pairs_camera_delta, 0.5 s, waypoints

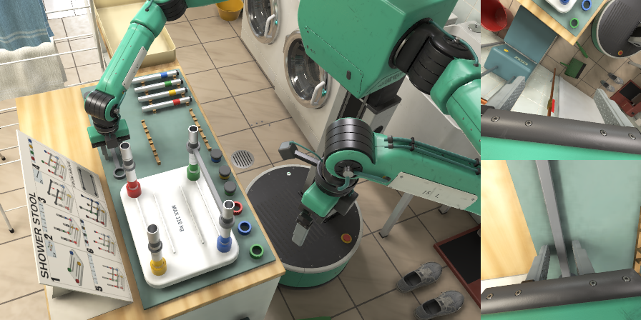R -396 -20 1305, -9 62 78, 92 -26 31, 36. L 145 110 792, -9 61 79, 65 -57 51, 110. Base. Camera 1906, 8 -62 -78

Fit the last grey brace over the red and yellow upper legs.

R: position x=+0 y=+0 z=+0 rotation rx=-0.5 ry=+0.2 rz=+0.0 grip=-36 | L: position x=+0 y=+1 z=+0 grip=-61 | base forward=+0 left=+0 turn_left=+0.0
